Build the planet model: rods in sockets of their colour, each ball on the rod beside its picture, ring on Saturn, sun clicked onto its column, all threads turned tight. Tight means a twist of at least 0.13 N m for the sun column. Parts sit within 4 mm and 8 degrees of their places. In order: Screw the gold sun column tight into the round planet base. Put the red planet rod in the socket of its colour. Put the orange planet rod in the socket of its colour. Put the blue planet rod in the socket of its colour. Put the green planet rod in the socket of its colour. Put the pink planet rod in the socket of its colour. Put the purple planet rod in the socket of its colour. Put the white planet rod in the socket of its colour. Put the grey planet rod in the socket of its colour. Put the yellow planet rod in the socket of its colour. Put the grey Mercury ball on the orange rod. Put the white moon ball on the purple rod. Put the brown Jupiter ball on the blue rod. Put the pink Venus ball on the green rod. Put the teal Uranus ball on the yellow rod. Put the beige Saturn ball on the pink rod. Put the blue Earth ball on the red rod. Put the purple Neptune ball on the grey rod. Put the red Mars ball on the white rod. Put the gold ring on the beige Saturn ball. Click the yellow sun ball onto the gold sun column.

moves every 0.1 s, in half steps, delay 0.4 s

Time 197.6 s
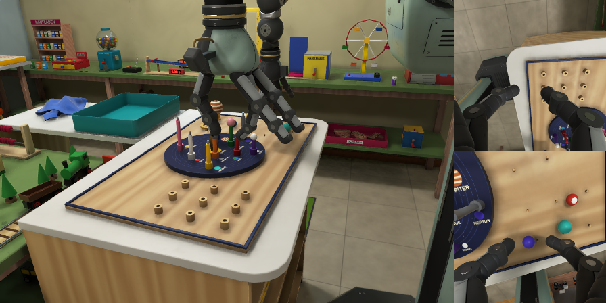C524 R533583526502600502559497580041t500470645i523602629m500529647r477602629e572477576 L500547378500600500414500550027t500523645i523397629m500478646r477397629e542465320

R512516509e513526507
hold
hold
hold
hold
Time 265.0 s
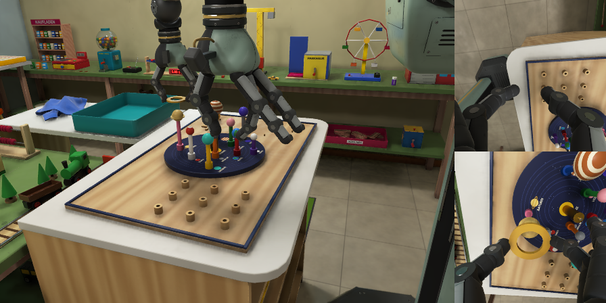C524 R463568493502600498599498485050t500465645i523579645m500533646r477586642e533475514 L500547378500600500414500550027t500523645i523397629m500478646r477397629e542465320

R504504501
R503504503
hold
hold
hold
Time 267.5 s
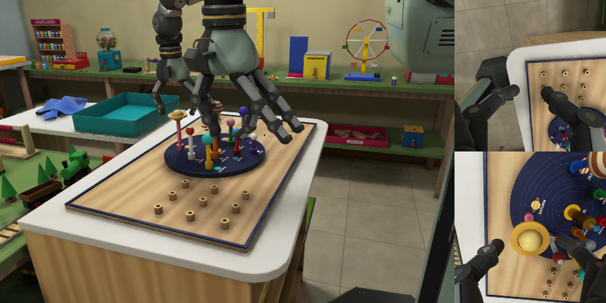C524 R462573493502600498599498485069t500456645i523601630m500543647r477601631e532480514 L500547378500600500414500550027t500523645i523397629m500478646r477397629e542465320

R532514601
R533522597
R531524595
R531524595
R533526597
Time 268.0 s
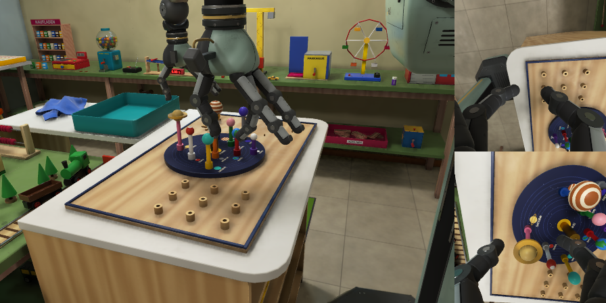C524 R466567507502600498599498485069t500456645i523602629m500543647r477602629e536474527 L500547378500600500414500550027t500523645i523397629m500478646r477397629e542465320

R532528599
R531528596
R531530595
R529532592
R527532585e518532530
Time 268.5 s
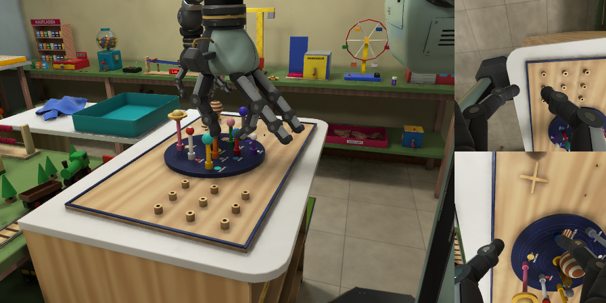C524 R474574534502600498599498485069t500456645i523602629m500543647r477602629e543476546 L500547378500600500414500550027t500523645i523397629m500478646r477397629e542465320

R525534577e513540523
R519532557e506540511
R513526535502500500500
R505514513
hold
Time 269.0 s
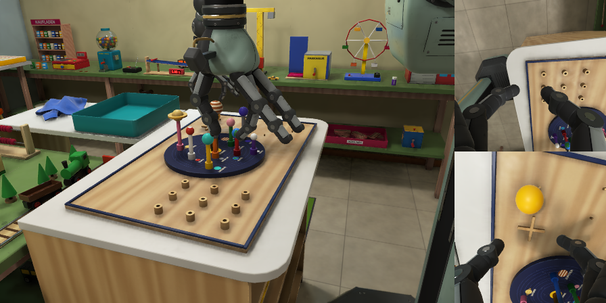C524 R481583559502600498599498485069t500456645i523602629m500543647r477602629e550481558 L500547378500600500414500550027t500523645i523397629m500478646r477397629e542465320

R502498498
hold
hold
hold
R502498498
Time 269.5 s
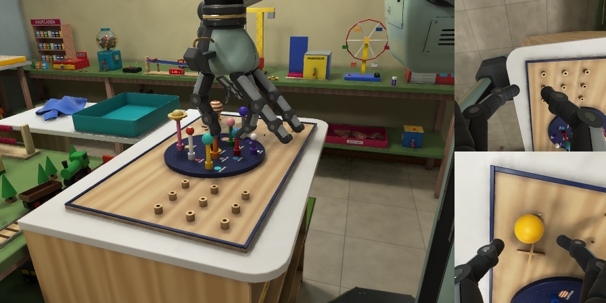C524 R484589568501600499599498485069t500456645i523602629m500543647r477602629e552487560 L500547379500600500414500550027t500523645i523397629m500478646r477397629e542465320

R501498496
hold
hold
hold
R504526501
R504552501
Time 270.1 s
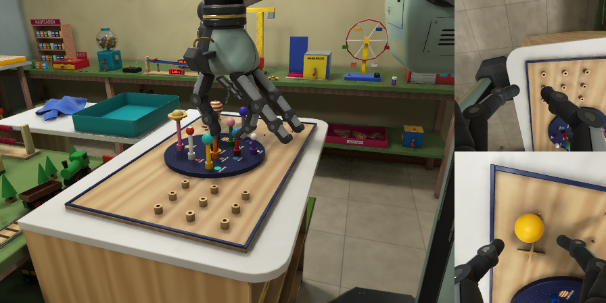C524 R484588568501600499599498485069t500456645i523602629m500543647r477602629e552487560 L500547379500600500414500550027t500523645i523397629m500478646r477397629e542465320

R504552501
R502534498
R502518498
R502508498
hold
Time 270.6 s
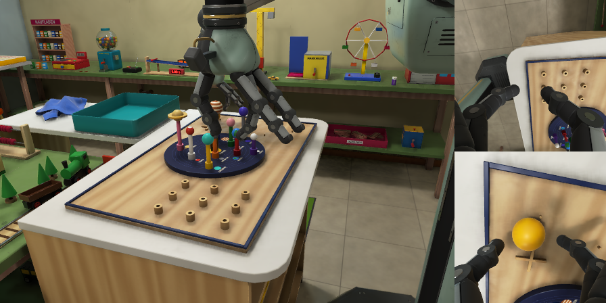C524 R484596568502600499599498485069t500456645i523602629m500543647r477602629e551490559 L500547379500600500414500550027t500523645i523397629m500478646r477397629e542465320

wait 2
Rt500503500m500497500
Rt500505500m500495500
hold
Rt500505500m500495500
Rt500505500m500495500
Rt500505500m500495500
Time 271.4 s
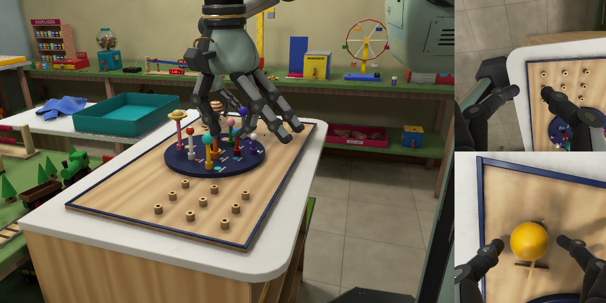C524 R484600567501600499599498485069t500456645i523602629m500543647r477602629e550494558 L500547379500600500414500550027t500523645i523397629m500478646r477397629e542465320

Rt500505500m500495500
Rt500505500m500495500
Rt500505500m500495500
Rt500505500m500495500
Rt500505500m500495500
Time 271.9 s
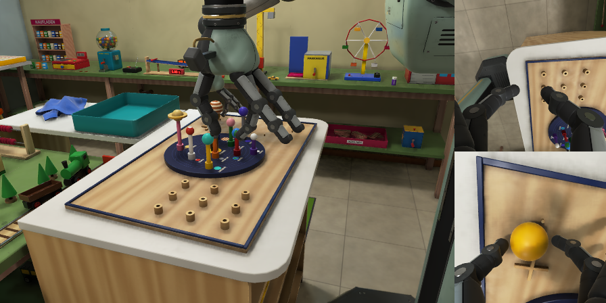C524 R484600567501600499599498485055t500462645i523602629m500535647r477602629e550494558 L500547379500600500414500550027t500523645i523397629m500478646r477397629e542465320

Rt500503499i500500501m500495499
Rt500507498i500497503m500487496r500496504
Rt500512497i500494505m500480494r500494505
R502486498t500513497i500494505m500480494r500494505
R503460495t500514497i500494505m500480495r500494505
R505438478i500494505r500494505
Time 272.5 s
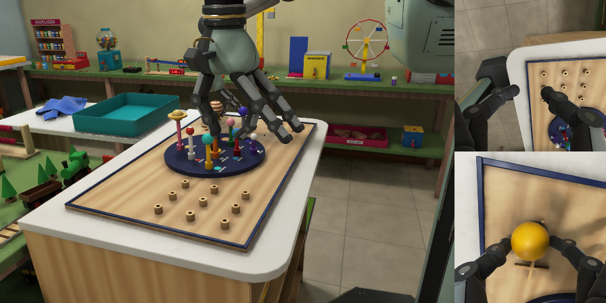C524 R484600567501600499599498485045t500468645i523603629m500531647r477602629e550494558 L500547379500600500414500550027t500523645i523397629m500478646r477397629e542465320

R506428452i500493505r500493505
R506428432i500493505m500480494r500494504
R506434422i500493504
R505440417i500493504r500495503
R506444415
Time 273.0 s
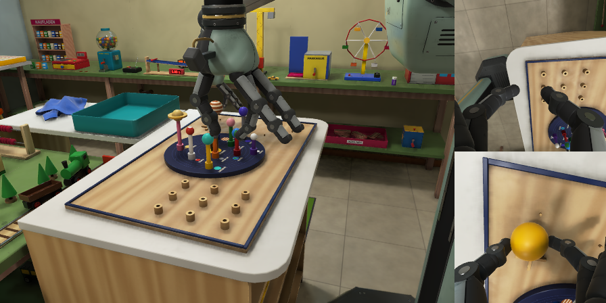C524 R484593565501600499599499485043t500468645i523595635m500529646r477595636e552489560 L500547379500600500414500550027t500523645i523397629m500478646r477397629e542465320

R506446413i500494503r500495503e487468477
R507448411e484456468
R507450411i500495502r500497501e483456464
R507452409i500496502r500498501e482464461
R507454409r500498501e481460455
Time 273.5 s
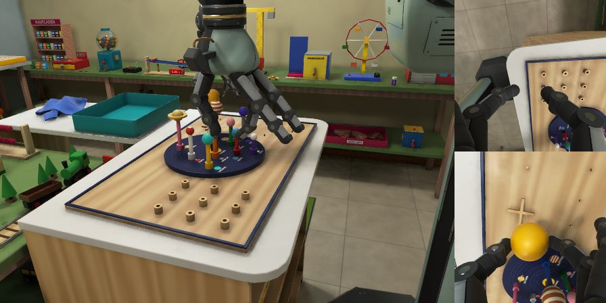C524 R485577547501600499599499485043t500468645i523586641m500529646r477588640e553479560 L500547378500600500414500550027t500523645i523397629m500478646r477397629e542465320

R509456410i500498501r500497502e481462453
R507462409e480470451
R508468406e480468442
R507480408r500500499e478478442
R508498416e474498448
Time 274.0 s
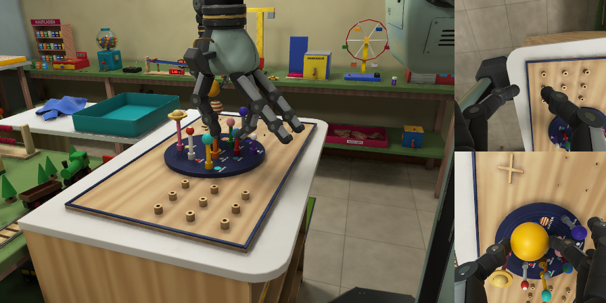C524 R486562519502600499599498485043t500468645i523579645m500529646r477583643e549467551 L500547378500600500414500550027t500523645i523397629m500478646r477397629e542465320

R506518436e475514462
R503530466r500498501e482520478
R502530488
R504520501
R503510503
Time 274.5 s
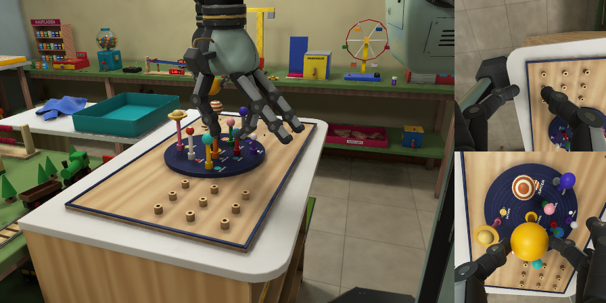C524 R487556496502600499599498485043t500468645i523578645m500529646r477580645e544460537 L500547378500600500414500550027t500523645i523397629m500478646r477397629e542465320

R503504503
hold
hold
hold
hold
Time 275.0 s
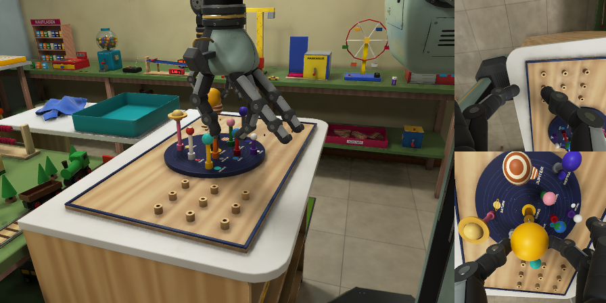C524 R488562489502600499599498485043t500468645i523578645m500529646r477578645e541464535 L500547379500600500414500550027t500523645i523397629m500478646r477397629e542465320

hold
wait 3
R503538503t500519495m500473491
R504572501t500520494m500471490
R504562501t500521494m500470489
R500528500t500520494
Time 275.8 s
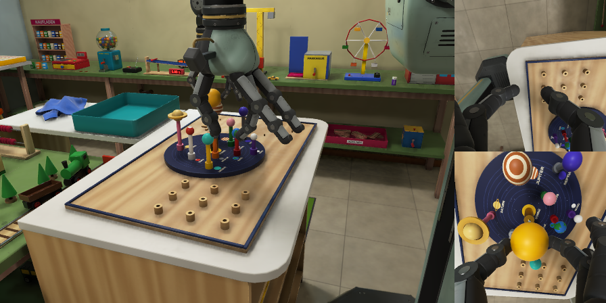C524 R488563489502600499599498485043t500468645i523578645m500529646r477578645e541464535 L500547378500600500414500550027t500523645i523397629m500478646r477397629e542465320

R502510500
R506506501
R505504503
R502504502
R502504502
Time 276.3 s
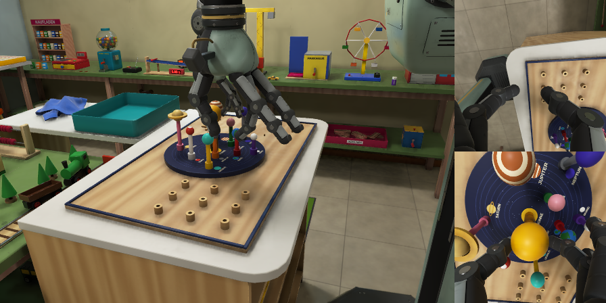C524 R487574489502600499599498485042t500469645i523578645m500529646r477578645e539471534 L499547378500600500414500550027t500523645i523397629m500478646r477397629e542465320

hold
hold
hold
R504502501t500529489i500501499m500458480r500501499
R504508501t500534486m500452474
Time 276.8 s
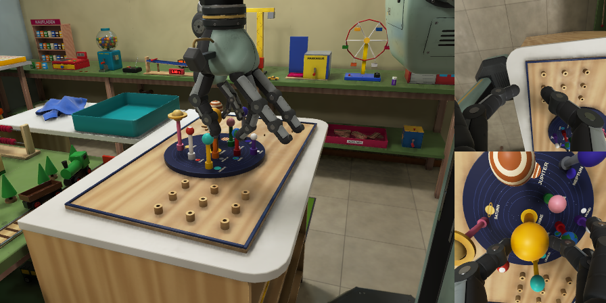C524 R488576489502600499599498485042t500469645i523578645m500529646r477578645e538473534 L500547378500600500414500550027t500523645i523397629m500478646r477397629e542465320

R504512501t500535485m500451473r500500499
R504512501m500451473
R504516501i500499501r500499501
R505520503
R505520503
hold
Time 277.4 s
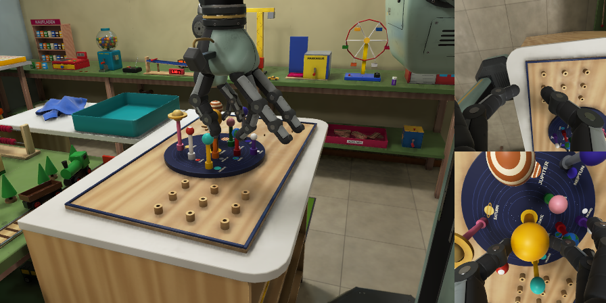C524 R488577489502600499599498485041t500470644i523578644m500529646r477578644e538473534 L500547378500600500414500550027t500523645i523397629m500478646r477397629e542465320

hold
R506510501t500518495m500472491
R504502501t500499500m500499500
R504500501m500500501
Rm500501500
Rt500500499
R504494501t500499500
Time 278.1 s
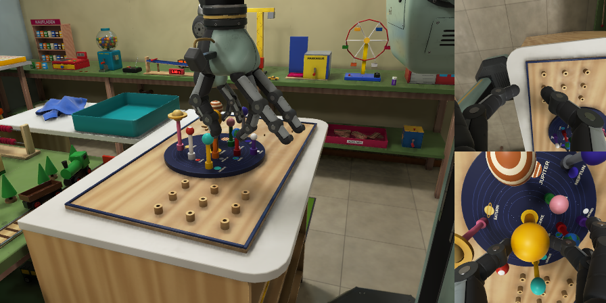C524 R488578489502600499599498485041t500470644i523577645m500529646r477578645e538474534 L500547378500600500414500550027t500523645i523397629m500478646r477397629e542465320

R503476503t500496500i500502499m500504500r500502499
R507454506t500492501i500513493m500508500r500513493
R525444528i500519489m500507500r500514492
R544444550t500495501i500519488r500514492e538458553
R558452565i500513491r500513491e549460568
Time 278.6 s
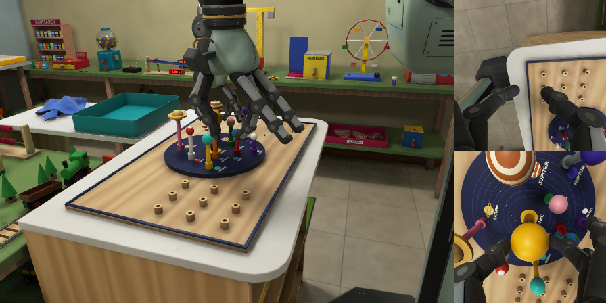C524 R488577489502600499599498485047t500467644i523577645m500531646r477577645e538473534 L500547378500600500414500550027t500523645i523397629m500478646r477397629e542465320

R563460571i500508494r500512491
R562466573500500500500i500505496
R561468570
R565468571500500500500r500502498
R566470573i500501499
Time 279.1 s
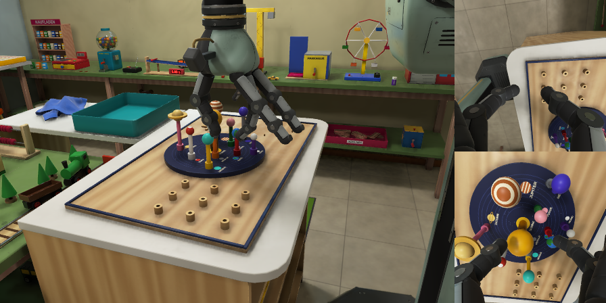C524 R495564498501600499599499485060t500460645i523597634m500538646r477594636e547464545 L500547378500600500414500550027t500523645i523397629m500478646r477397629e542465320

R566472573e576488557
R564472573
R562472573500500500500
R564474573
R564476573e584500538
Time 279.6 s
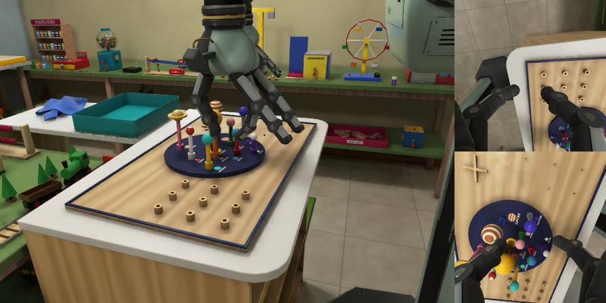C524 R510556516500600499599499485061t500460645i523602630m500538646r477602630e565460565 L500547378500600500414500550027t500523645i523397629m500478646r477397629e542465320

R563478571e586496530
R559482568502500500500e580508527
R556488563e572524528
R543498548e551526521
R528508531e530520513
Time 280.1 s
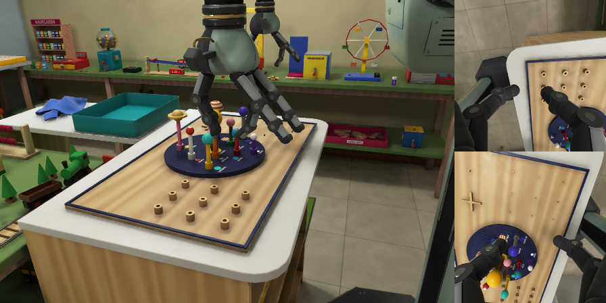C524 R529549538500600498599500485061t500460645i523602629m500538646r477602629e589460579 L500547379500600500414500550027t500523645i523397629m500478646r477397629e542465320

R514506513
hold
hold
hold
hold
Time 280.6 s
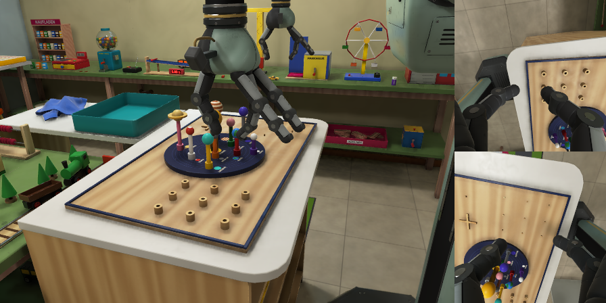C524 R542547553499600499599501485061t500460645i523603629m500538646r477602629e607465585 L500547379500600500414500550027t500523645i523397629m500478646r477397629e542465320

R502500500
hold
hold
R502500498
hold
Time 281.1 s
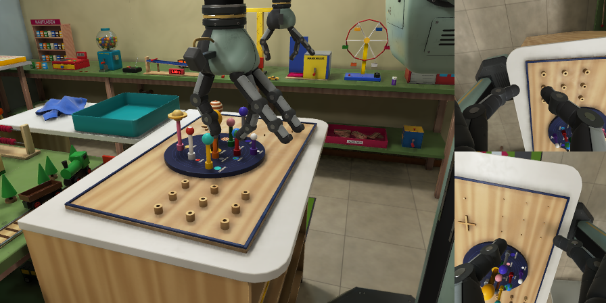C524 R542547553500600499599500485061t500460645i523603629m500538646r477602629e607465585 L500547379500600500414500550027t500523645i523397629m500478646r477397629e542465320

hold
hold
hold
hold
hold
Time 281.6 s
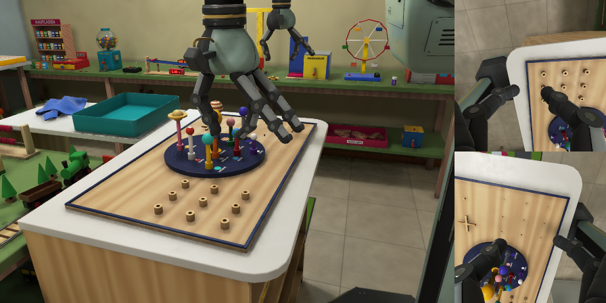C524 R542548553500600499599500485061t500460645i523603629m500538646r477602629e607465585 L500547379500600500414500550027t500523645i523397629m500478646r477397629e542465320

done
